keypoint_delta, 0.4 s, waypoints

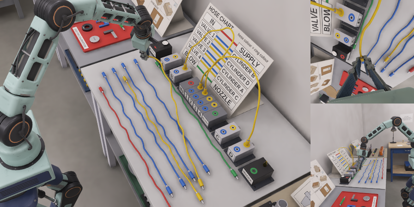R -40 1005 1139, 3 94 35, -39 34 -86, 12. Base. Camera 1121, 0 76 65, 100 0 0

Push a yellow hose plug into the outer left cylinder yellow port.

R497489514532503478551495496 B500500500
